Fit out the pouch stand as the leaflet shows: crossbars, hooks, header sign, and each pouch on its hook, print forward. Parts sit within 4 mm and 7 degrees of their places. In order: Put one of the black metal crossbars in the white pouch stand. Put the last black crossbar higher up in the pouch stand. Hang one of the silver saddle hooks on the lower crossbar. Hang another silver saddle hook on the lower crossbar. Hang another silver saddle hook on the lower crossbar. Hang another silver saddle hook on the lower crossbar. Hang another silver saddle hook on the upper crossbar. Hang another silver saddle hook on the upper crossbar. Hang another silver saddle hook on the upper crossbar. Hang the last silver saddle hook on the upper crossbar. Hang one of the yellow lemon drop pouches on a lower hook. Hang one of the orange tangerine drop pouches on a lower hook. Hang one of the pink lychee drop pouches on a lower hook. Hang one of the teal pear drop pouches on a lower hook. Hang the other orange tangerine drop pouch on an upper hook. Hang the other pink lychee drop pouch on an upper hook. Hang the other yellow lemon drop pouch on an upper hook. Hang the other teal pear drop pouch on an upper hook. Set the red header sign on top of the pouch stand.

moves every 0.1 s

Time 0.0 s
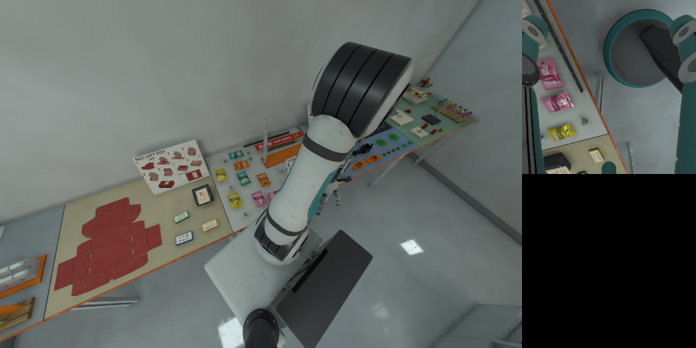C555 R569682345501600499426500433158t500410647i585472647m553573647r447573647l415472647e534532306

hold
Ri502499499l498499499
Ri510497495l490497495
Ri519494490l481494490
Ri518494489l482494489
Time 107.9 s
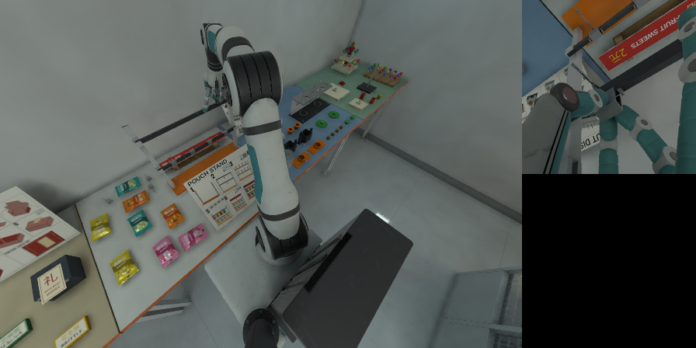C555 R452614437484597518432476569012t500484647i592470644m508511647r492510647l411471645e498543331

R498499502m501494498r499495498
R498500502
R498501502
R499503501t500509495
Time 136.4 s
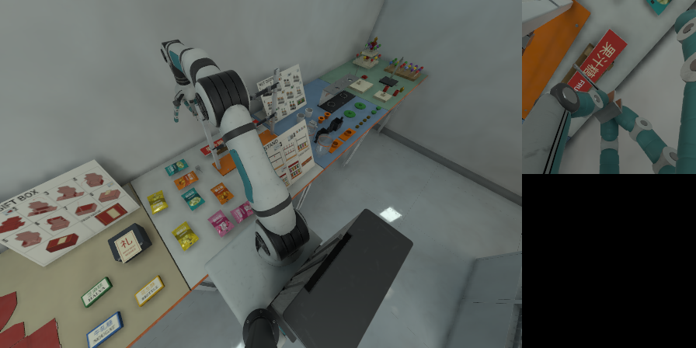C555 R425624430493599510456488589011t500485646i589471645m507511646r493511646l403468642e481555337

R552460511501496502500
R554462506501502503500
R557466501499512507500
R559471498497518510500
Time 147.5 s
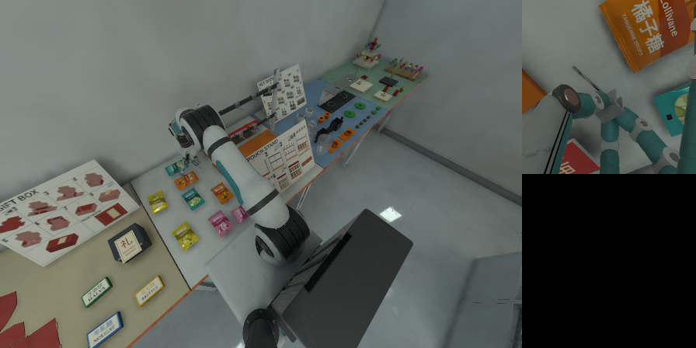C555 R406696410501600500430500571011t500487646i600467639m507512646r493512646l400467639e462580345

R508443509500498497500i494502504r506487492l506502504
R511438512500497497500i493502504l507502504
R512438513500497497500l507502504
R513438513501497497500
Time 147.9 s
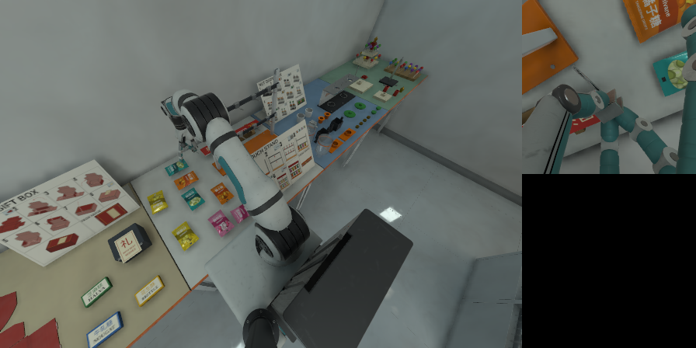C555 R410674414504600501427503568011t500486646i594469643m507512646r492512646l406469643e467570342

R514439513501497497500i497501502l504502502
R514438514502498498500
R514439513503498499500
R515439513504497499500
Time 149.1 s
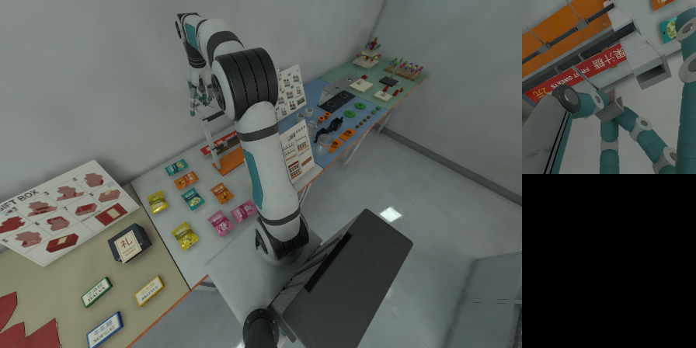C555 R442606421489599510425485564011t500486646i590470645m507511646r493511646l411471645e495540324

R550492470502513505500
R533505480503508502500m497486492r504486492
R514515494502503500500
R501516504
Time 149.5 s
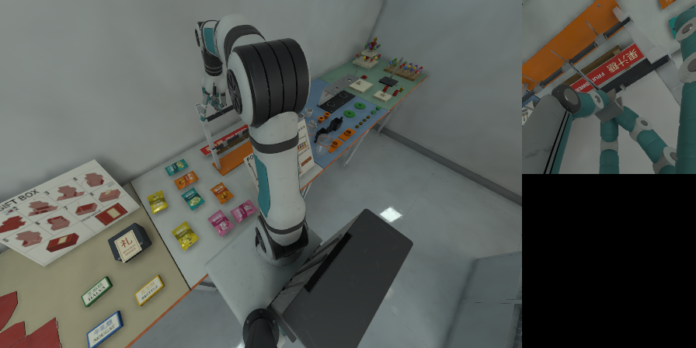C555 R456608414486598515435479573011t500486646i590470645m507511646r492511646l411471645e504532311

R497511506
R497505503
hold
hold
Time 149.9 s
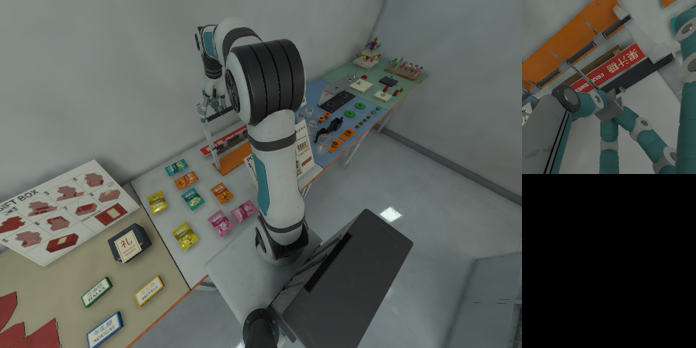C555 R455611415486598515434480573011t500486646i590470645m507511646r492511646l411471645e503533313

hold
R501499500501500500500t499516491m498488494r502488494
R501501501502499501500t499513492m500489495r501489495
R501503501502499501500t499512493m501491496r500491496
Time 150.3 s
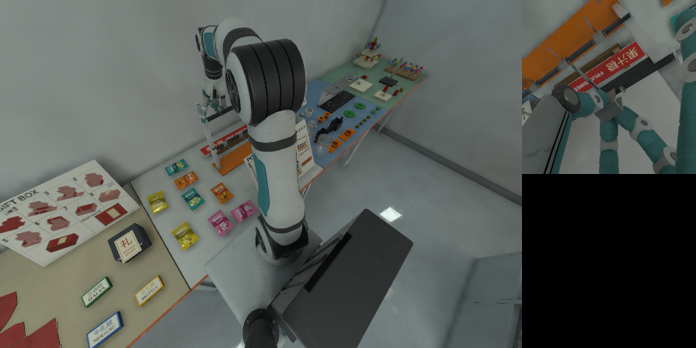C555 R455611415486598517434478572011t500485647i590470645m508511646r492511646l411471645e503533312

R500504501503499501500t499511494m502492497r499492497
R500504501t499510495m503494498r498493498
R500504500501500501500t499509495r498494498
R500504501m503494498
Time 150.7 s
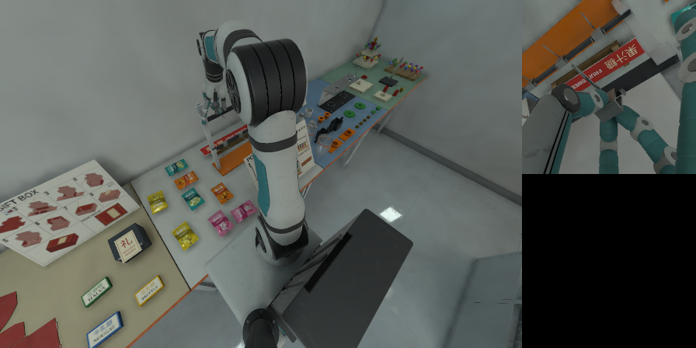C555 R454613416485597519434476571013t500485647i590470645m509511646r492511646l411471645e503533312

R499502502m503495498
R498500503r498494498
R498499502r498495498
R498499502m501495498r499495498
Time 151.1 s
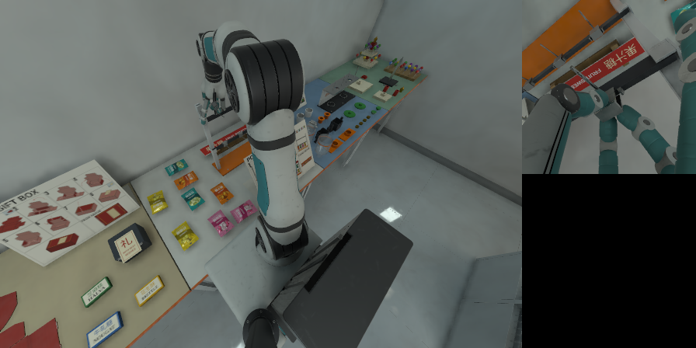C555 R453614417485597519434476571014t500485647i590470645m510512646r491511646l411471645e503533313

R498500502t500508496
R499501502
R499503502
R500504501
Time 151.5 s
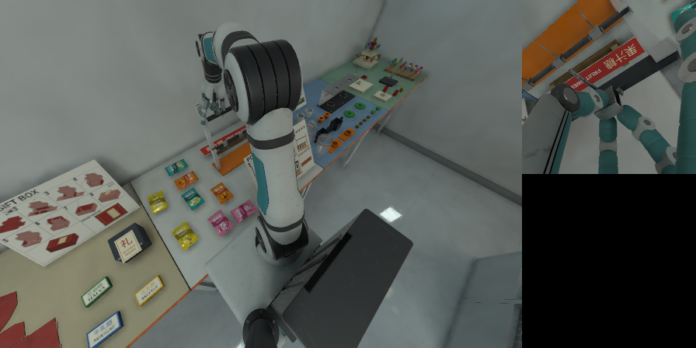C555 R453615417485597518434476571014t500485647i590470645m510512646r490512646l411471645e502534314

R500505501r501494497
R500505500
R501506500
R501506500
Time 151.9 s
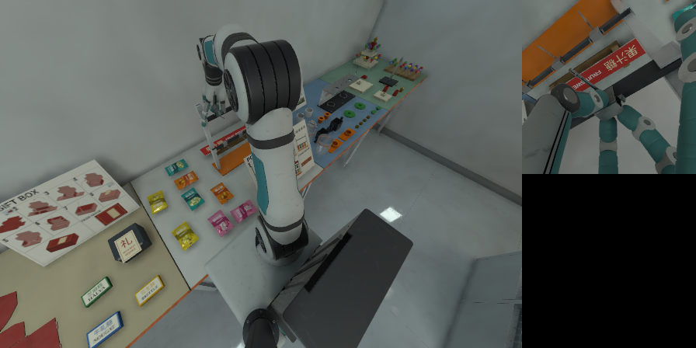C555 R453617417485597519434476571014t500485646i590470645m510512646r490512646l411471645e502534314

R501506500
R500505500m499495498
R500503500
hold
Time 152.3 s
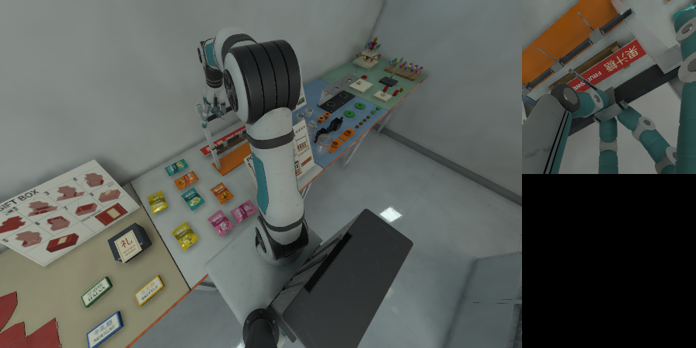C555 R453619417485597519434476571014t500485646i590470645m510512647r490512646l411471645e502534315

hold
R501499500
hold
Rm498494497r502495497
hold
Rt500504498m499497499r501497499
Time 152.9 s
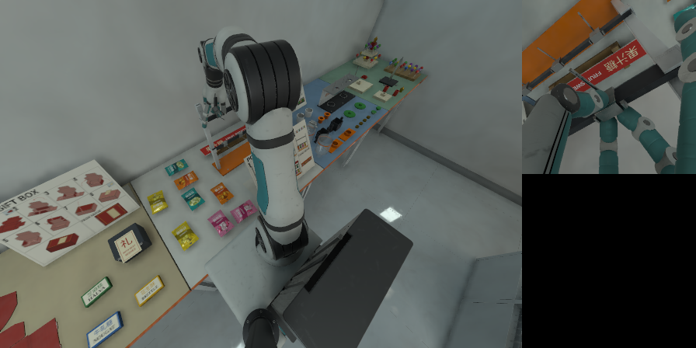C555 R453619417485597519434476571014t500485646i590470645m510512647r491512646l411471645e502534315

Rt500501500m500499500r500499500
Rt500499500m501500500r499500500
Rm501500500r499500500
Rt500499499m501501499r499501499
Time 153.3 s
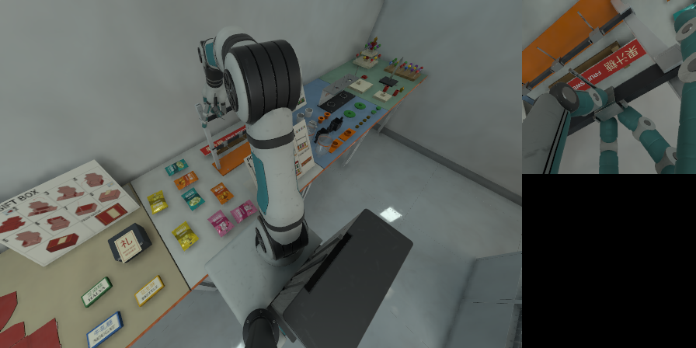C555 R453619417485597519434476571016t500484647i590470645m510513647r490513647l411471645e502534314

R501500499r499501500
Rt500496500i502500499m502503500r497503500l498499499
R501499499t500496500
Rt500496500r499502500
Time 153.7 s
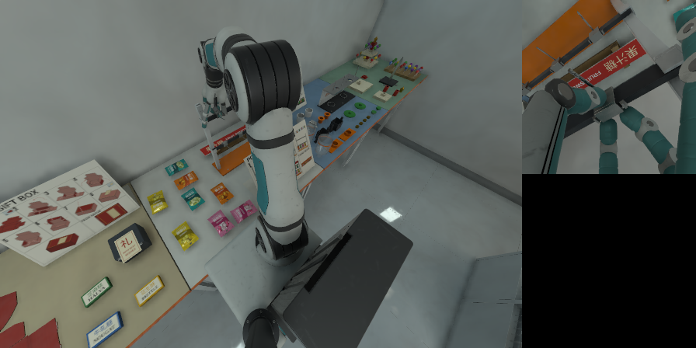C555 R453619417484597519434476571022t500481646i591470645m512515647r488515647l410471644e502534314

hold
R501498499t500498501
R502494498
R505488497t500496501i508497495m501502500r498502500l492497496
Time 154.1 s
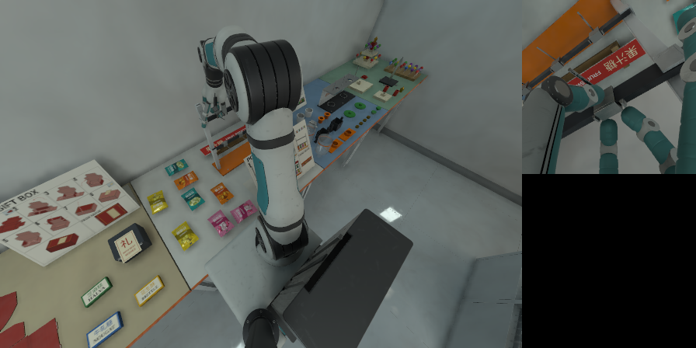C555 R453618417484597519434476571025t500478647i591470644m513516647r488516647l409471644e502534314

R511481495499502500500t500498500i513496492l485495491
R522480493497506499500i514495491r499502500l485495490
R539490491492511497500i512496491l488496491
R553503491489514494500i509497493l491497493
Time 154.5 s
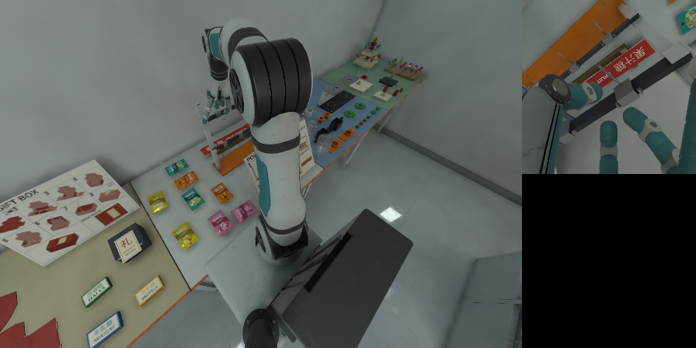C555 R463612414488598515440481578029t500477647i606465635m513518647r487518647l394465634e505532311

R557512493488514493500i506498495
R557518494489511492500
R556524495489505491500i502500498l499500499
R554528497489499491500i501500499
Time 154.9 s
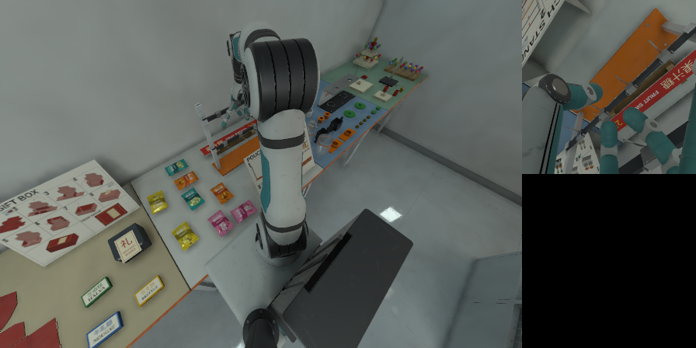C555 R484618411498600502452498588030t500477647i612463630m514518647r487518647l388463630e508533315

R552531499490494491500
R551532500490491492500i503499497l498499498
R551533501490489493500
R547531501492489494500
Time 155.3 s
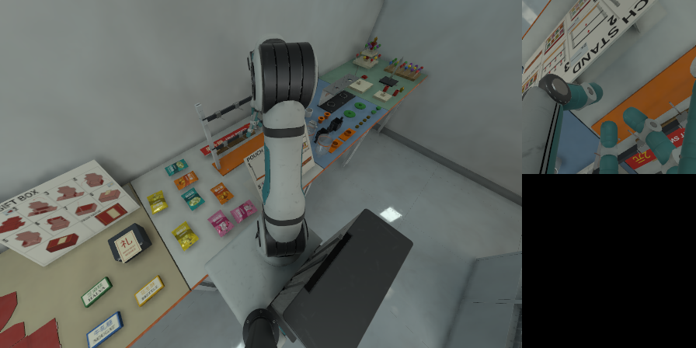C555 R506631411510599486444517581030t500477647i611464631m514518647r487518647l388464630e511537325

R536525501494490496500i502499498l499500499
R524516500496493497500
R511507499498497498500i501500499
hold
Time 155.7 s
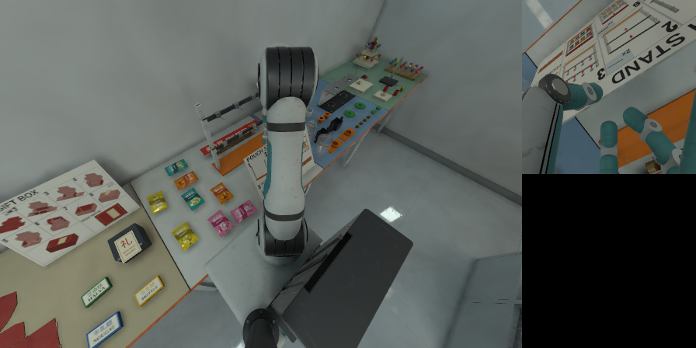C555 R520641411518596479436527572030t500477647i613463629m514518647r487518647l387463629e513541330

hold
hold
hold
hold
R500499498
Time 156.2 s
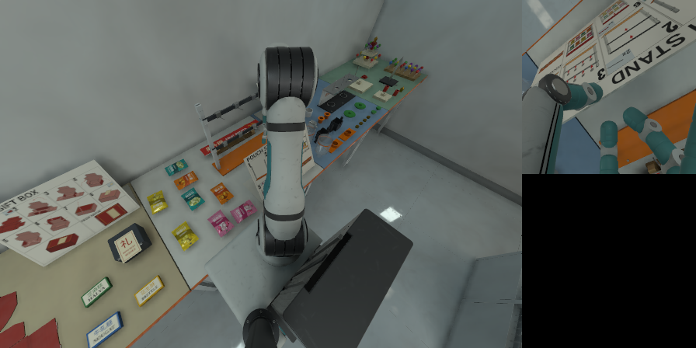C555 R520641411518596480436527572030t500477647i613464629m514518647r487518647l387463629e513540330

hold
hold
R502508497
R504517494
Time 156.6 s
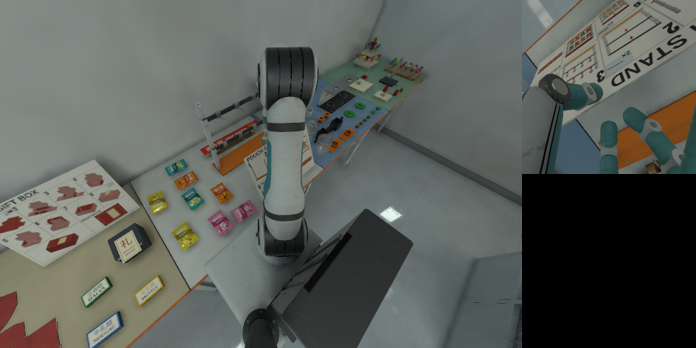C555 R521643410518596480436527572030t500477647i613464629m514518647r487518647l387463629e513540330

R507523492
R509525491
R510527488
R510527487
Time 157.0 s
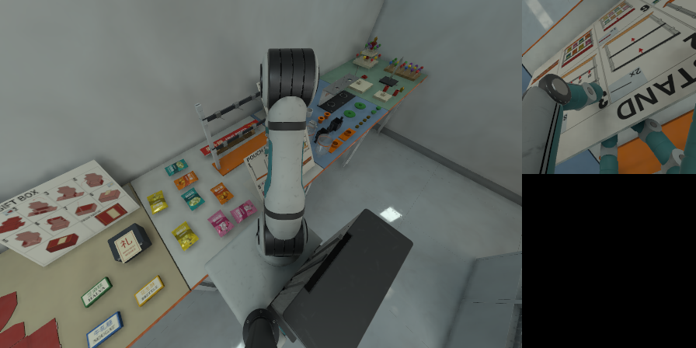C555 R524655406518596480436527572030t500477647i613464629m514518647r487518647l387463629e514541332

R509522489
R507516492t500502500m498498500r501499500
R504508495t500505500m496496500r503496500
Rt500505500m496495500
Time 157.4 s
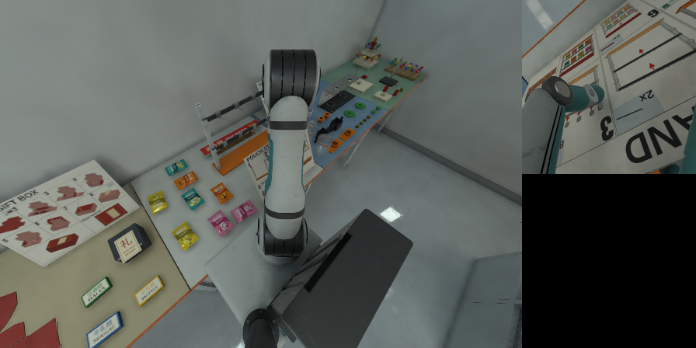C555 R527661403518596480436527572024t500480647i613464629m511516647r488516647l387463629e515542333

Rt500505500m496495500r503496500
Rt500505500m496495499r503496500
Rt500505500m496495499r503496500
Rt500505500m497495500r503495500
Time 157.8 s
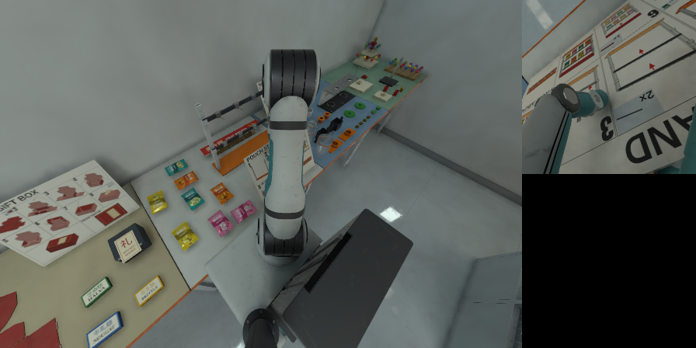C555 R527661404518596480436527572011t500486647i613464629m507510647r491512647l387463629e515542333

Rt500505500m497496500r503495500
Rt500505500m497495500r504495500
Rt500505500m495494502r505495500
R501498498t500501500m496496502r506494501
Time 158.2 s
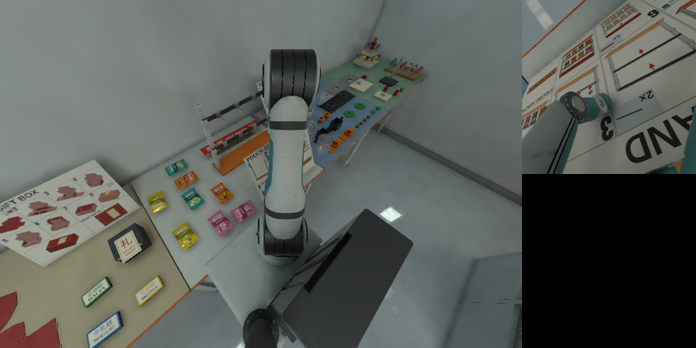C555 R527661404518596480436527572004t500490647i613464629m506507650r493508649l387463629e515542333

R505496494t500508494i498500502m493492492r507492494l502501502
R509493489t500516488i494501505m488486484r511486486l505502505
R512488486t500523483i494502505m485482480r514483481l506502505
R512484485t500521485i494502505l506502505
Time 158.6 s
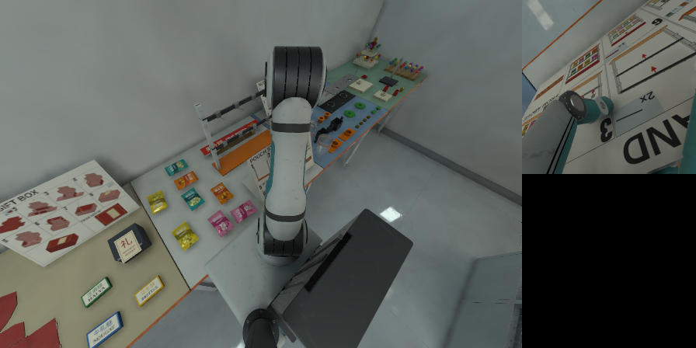C555 R530657399518596480436527572000t500493645i608465634m506506648r494506647l392465634e516540329

R509471489t500519487i494502505m486482484l506502505
R505461493i494502505r513482485l506502505
R502470495500504500500i494502504l506502505
R500488494499509500500i494502504l506502504
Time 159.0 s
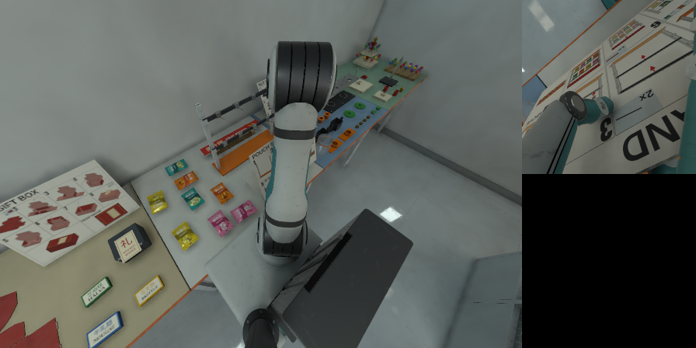C555 R532646396517596480439527575000t500493645i600467639m506506647r495506647l399467639e517535321

R499498493499513500500i494502504l502501502
R498499492500516500500i494502504l501500501
R499499489500518500500l502500501
R499499488499520500500l501500500
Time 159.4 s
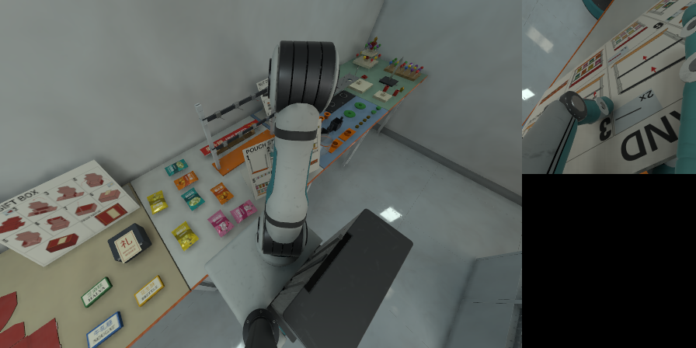C555 R531646392511596476459527587000t500493645i594469643m506506648r495506647l403468642e518535320

R498498488499521500500
R498498488500522500500
R498499487500524500500
R498499486500524500500
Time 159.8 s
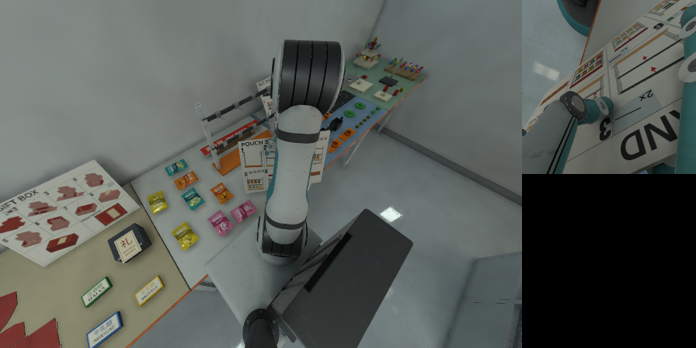C555 R530646387503596473491527596000t500493645i594469644m506506648r495506647l406469644e519534318

R498498487500524500500
R498498487500524500500
R498499487500524500500
R498499487500523500500
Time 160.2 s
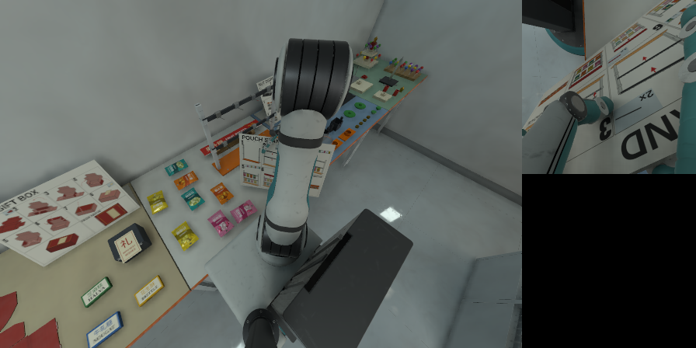C555 R529646382493596474525527593000t500493645i594469644m506506648r494506647l406469644e519533313

R499498488500521500500
R499498489500520501500
R498498490500519501500
R499499491499517500500
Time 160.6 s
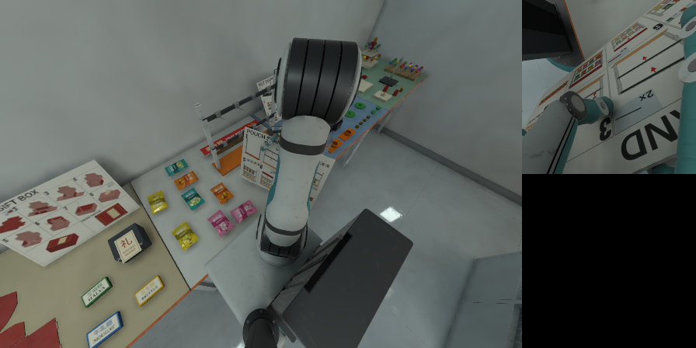C555 R528646378485596477551527581000t500493645i594469644m506506648r494506647l406469644e520531309

R499499493500514500500
R499502494500510500500t500520486m486482485
R500515496500506500500
R501529499
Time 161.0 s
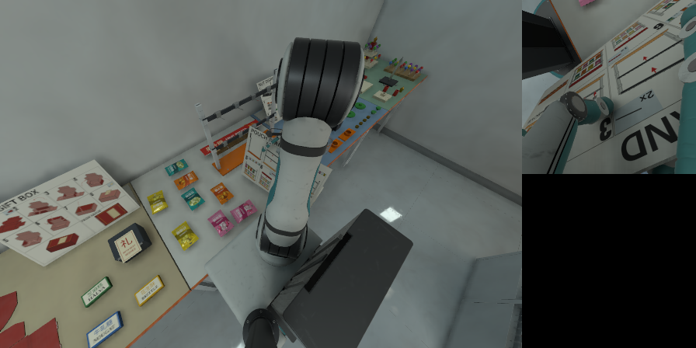C555 R528651376483596479562527574000t500494645i594469644m506506648r494507647l406469644e520531308

R502526502
R505515505
R508509509
R510508511
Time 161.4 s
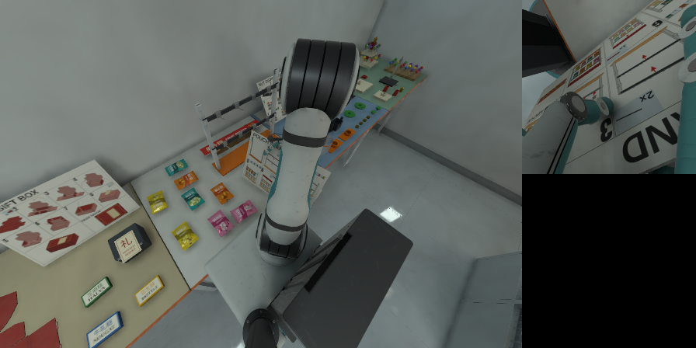C555 R530658379482596479561528574000t500494645i594469644m506506648r495507647l406469644e522533315

R510507512
R509508510t500515490m489486489r510486489l496499497
R505505505t500505497m496495497r504495497l498500499
R502501501t500499500m500500499r500500499l499500500
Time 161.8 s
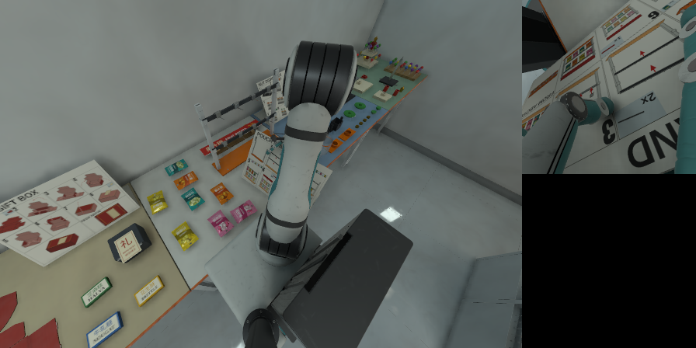C555 R533661383482596479561528574001t500494645i594469644m506508649r494508648l406470644e524536320

Rm500500499r500500499
Rt500499500m500500499r500500499
Rt500499499m500500499r500500499
Rt500496500i504499497m502502499r499501499l496498497
Rt500491501i509497494m504506498r496504499l491497494
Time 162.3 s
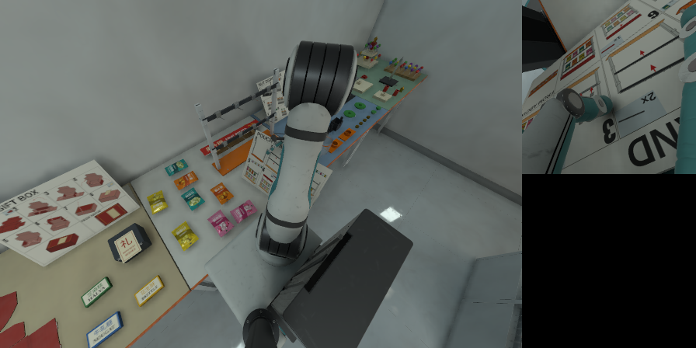C555 R533661383483596479561527574006t500492645i594469643m508509648r493510647l405469643e524536320

Rt500489502i511496492m506509498r494508499l487496491
Rt500488501i512496491m506509499r493509499l488496491
Rt500493500i510497492m503506500r496506500l492497493
Rt500497500i507498494m501502501l496499496
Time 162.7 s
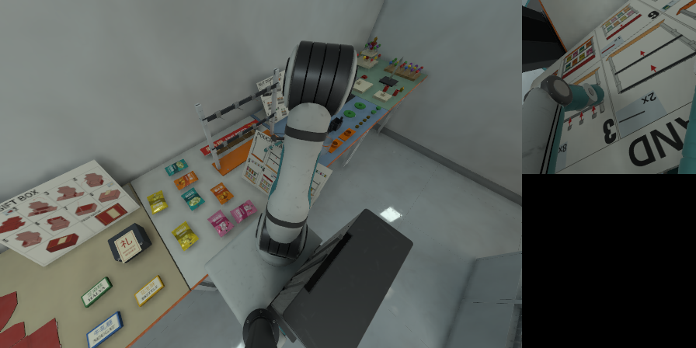C555 R533661383483596479561527574029t500477646i608465633m514518646r487518646l392465633e524536320

Ri504499496l496499496
Ri503499498l497499497
hold
hold
hold
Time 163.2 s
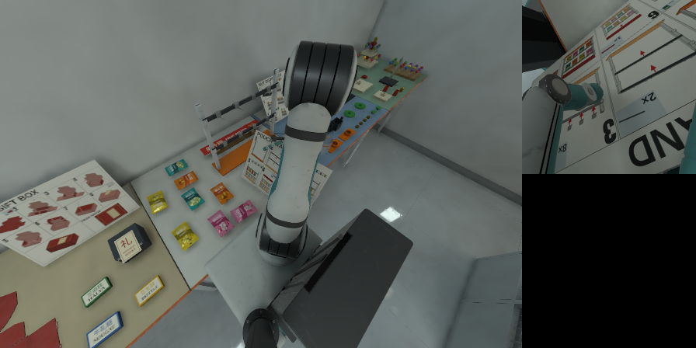C555 R533661383483596479561527574030t500477646i613463629m513519647r486519646l388464630e524536320

R500498499
R501494501
R503489503
R507478508
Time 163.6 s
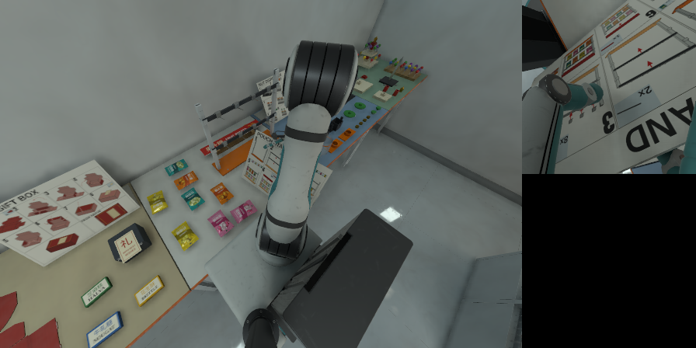C555 R534658384483596479561527574030t500477646i613463629m513519647r486519646l388464630e524535319

R509466511t500498501m501502500r499502501
R508454513500497499500t500494501m503505500r497505501
R501450510499492498500t500491500m505507500r495507500
R478464495496480497500t500490500m507509500r494509500
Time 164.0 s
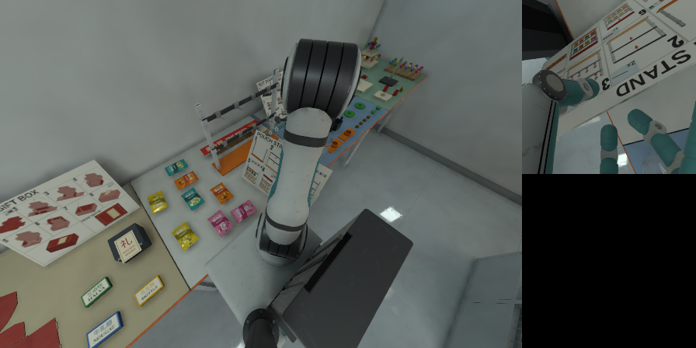C555 R536641389485596478558527577040t500471647i613463629m516523647r484523647l388464629e523533315

R454484478493470496500t500489500m507509500r493509500
R443502469492465496500t500489500m507509500r493509500
R443514467490464499500t500489500m507509500r493509500
R446523468489464502500t500489500m507510500r493510500
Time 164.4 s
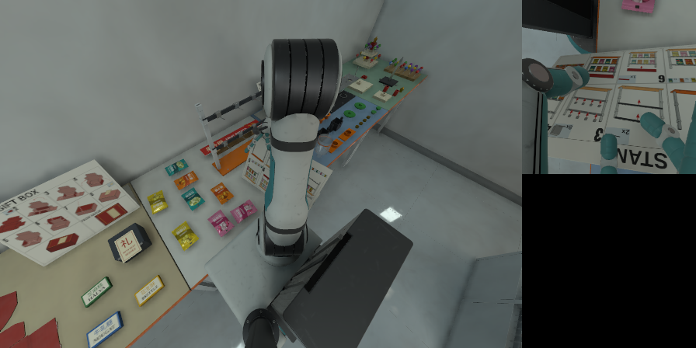C555 R513641376506593463511537592071t500456647i613463629m525535647r475535647l388464629e515532311

R448527469489465505500t500489500m507510500r493510500
R449529468490466506500t500489500m507510500r493510500
R450529468491467507500
R451529467492467508500
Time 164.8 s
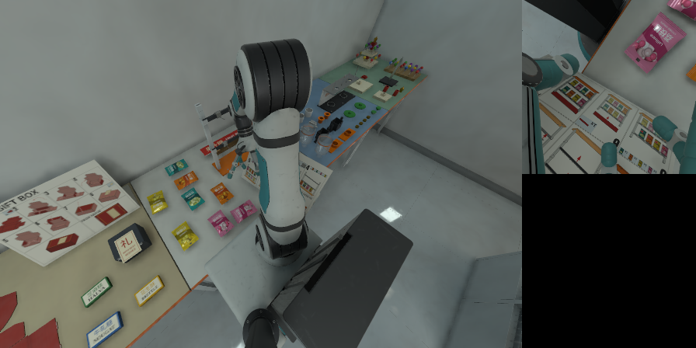C555 R494652364519588457467547582095t500444647i613463629m532545647r468545647l388464629e506533314

R451529467494468509500
R451529466495468510500
R451528466496468510500
R451528466497469511500
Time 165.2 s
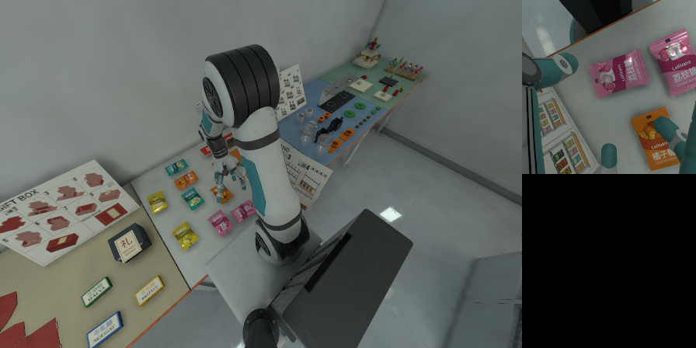C555 R470666348529588463424545547098t500443647i613463629m533546647r467546647l388464629e494536315

R451529466498469512500
R452529466499469513500
R452528466500469513500
R453527466501469514500
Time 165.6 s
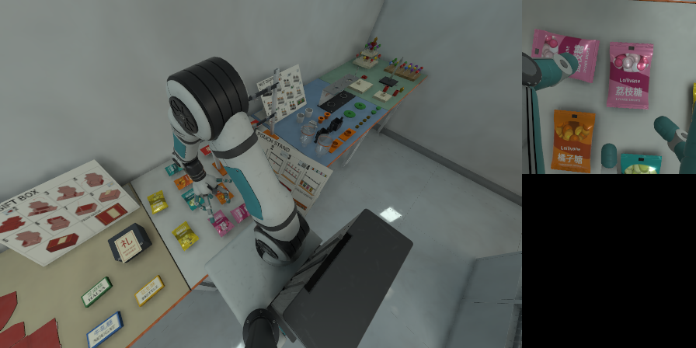C555 R449678334529592476405531505098t500443647i613463629m533546647r467546647l388464629e482539312

R453528466502468515500
R453528465503468515500
R452527465504468516500
R452526465504468517500
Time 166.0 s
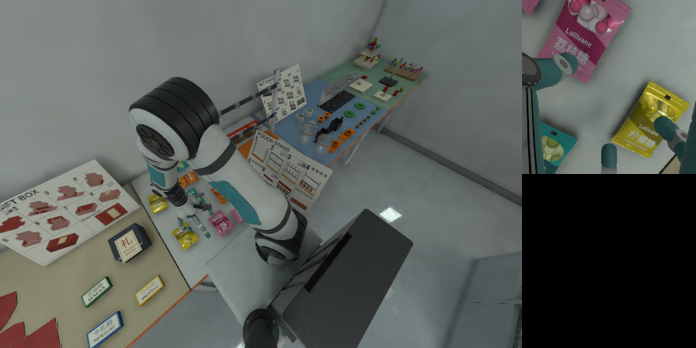C555 R431689321519598490408515465098t500443647i613463629m533546647r467546647l388464629e470543305

R455525467504469517500
R463521473504474514500
R474515480503482511500
R486507490501491507500
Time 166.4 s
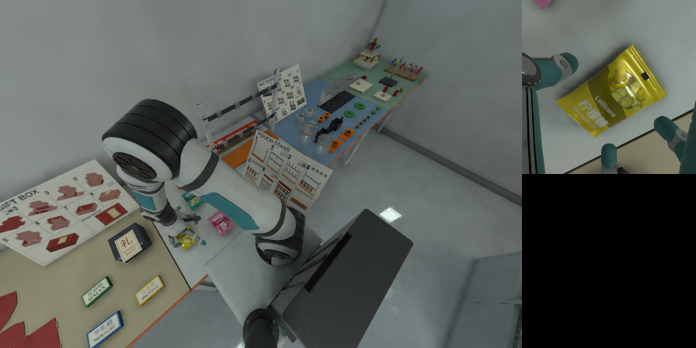C555 R415699309503600500426502432098t500443647i613463629m533546647r467546647l388464629e461547298

hold
hold
R501499500500500501500
R501499500
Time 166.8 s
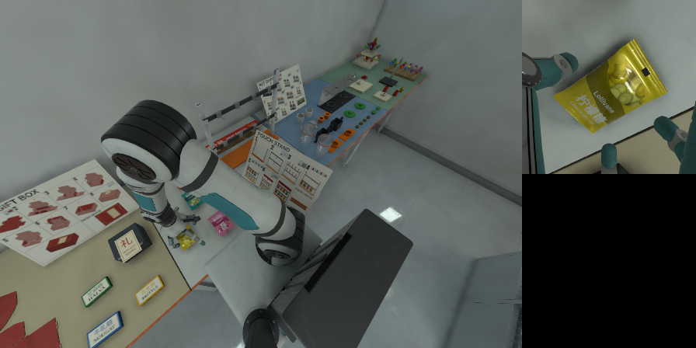C555 R413699309500600500428500430098t500443647i613463629m533546647r467546647l388464629e461547297

R500500500
R498503499
R496508497
R495514496
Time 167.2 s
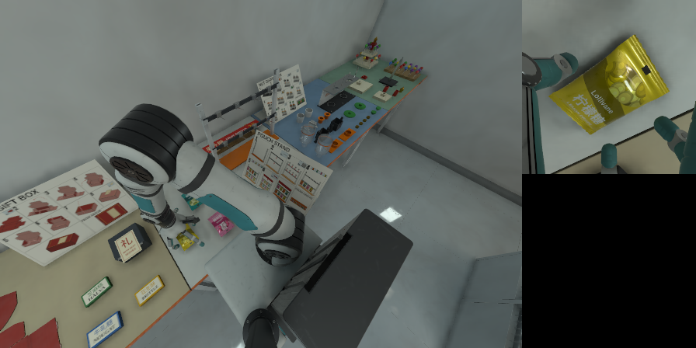C555 R411702308500600500428500430098t500443647i613463629m533546647r467546647l388464629e459549297

R495518496
R497518497
R500514499
R502509500
